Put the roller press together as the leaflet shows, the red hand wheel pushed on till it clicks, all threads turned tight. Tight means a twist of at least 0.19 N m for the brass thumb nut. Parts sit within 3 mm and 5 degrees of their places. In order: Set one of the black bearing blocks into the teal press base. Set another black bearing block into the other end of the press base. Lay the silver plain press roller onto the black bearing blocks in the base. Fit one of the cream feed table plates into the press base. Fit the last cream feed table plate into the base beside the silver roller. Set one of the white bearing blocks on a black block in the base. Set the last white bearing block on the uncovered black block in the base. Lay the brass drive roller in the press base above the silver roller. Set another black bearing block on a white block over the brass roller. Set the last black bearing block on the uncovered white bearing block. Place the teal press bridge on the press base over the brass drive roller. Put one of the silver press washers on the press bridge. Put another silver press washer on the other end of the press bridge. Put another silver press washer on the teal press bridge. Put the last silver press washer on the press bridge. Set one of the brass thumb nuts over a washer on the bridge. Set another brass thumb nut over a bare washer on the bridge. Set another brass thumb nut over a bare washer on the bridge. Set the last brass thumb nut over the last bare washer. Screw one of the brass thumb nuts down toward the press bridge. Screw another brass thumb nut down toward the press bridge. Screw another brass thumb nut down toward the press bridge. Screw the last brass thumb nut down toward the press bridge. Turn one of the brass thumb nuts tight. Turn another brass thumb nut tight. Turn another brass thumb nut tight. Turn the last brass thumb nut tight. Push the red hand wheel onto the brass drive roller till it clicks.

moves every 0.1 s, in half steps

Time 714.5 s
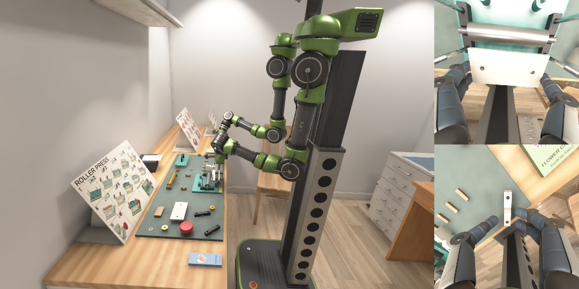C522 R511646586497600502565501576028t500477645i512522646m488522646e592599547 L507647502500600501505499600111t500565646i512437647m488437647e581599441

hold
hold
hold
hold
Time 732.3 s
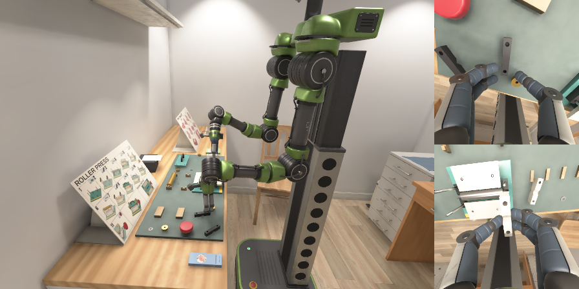C522 R500625519500600500505500600009t500487645i512513646m488513646e580599550 L493651440500600500477500597028t500523646i512478647m488478647e581599441

R492502500
R488502502502500500500
R488504502
R488504502
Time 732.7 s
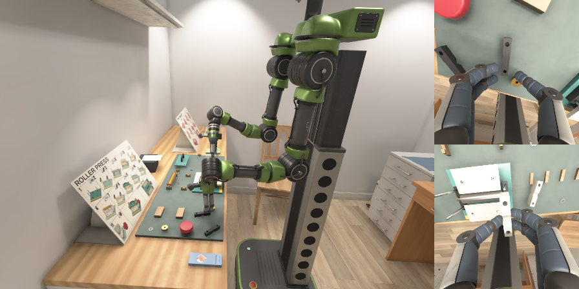C522 R498626520500600501505499600009t500487645i512513646m488513646e579599550 L493651440500600500477500597028t500523646i512478647m488478647e581599441

R488504500502500502500
R486502500
R486502500502500502500
R490504502
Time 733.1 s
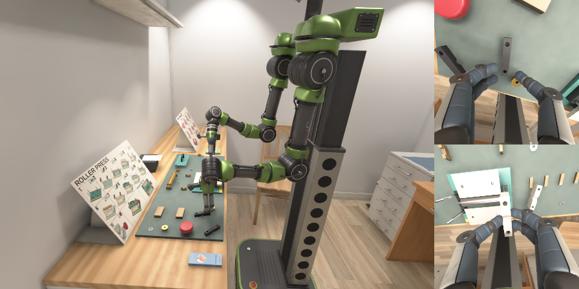C522 R495626520499600502505498600009t500487645i512513646m488513646e577599550 L493651440500600500477500597028t500523646i512478647m488478647e581599441

R494508502
R498510502
R500512500
R502512500
